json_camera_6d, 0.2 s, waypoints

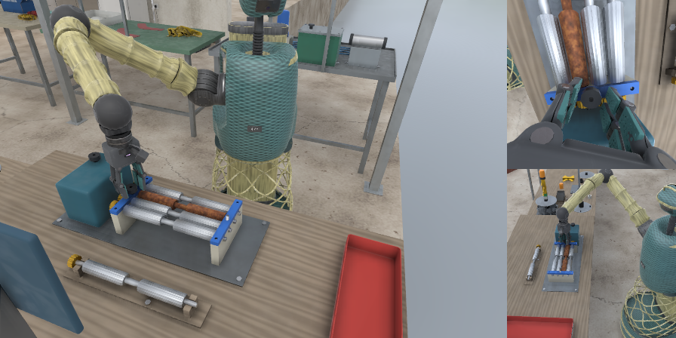R -352 47 921, -4 81 58, -70 40 -60, 44. Base. Camera 703, 4 -81 -58
{"arm": {"position": [-0.352, 0.047, 0.921], "rotation": [0.717, 0.431, -0.548, -0.696, 0.397, -0.598], "gripper": 0.044}, "base": [0.000, 0.000, 0.000]}

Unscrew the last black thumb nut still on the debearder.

{"arm": {"position": [-0.351, 0.048, 0.922], "rotation": [0.717, 0.430, -0.548, -0.695, 0.397, -0.599], "gripper": 0.044}, "base": [0.000, 0.000, 0.000]}
